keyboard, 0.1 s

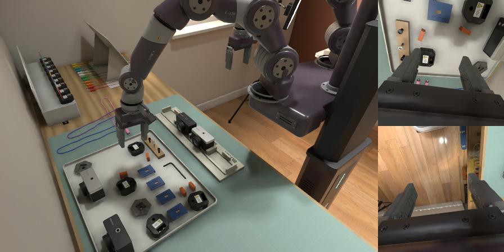R 215 437 1002, 0 100 0, -82 0 -57, 94. L -188 536 609, -11 99 -3, -81 -11 -58, 72. Base. Camera 657, 0 62 79, 100 0 0

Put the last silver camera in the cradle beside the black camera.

L> a19 s20 i1
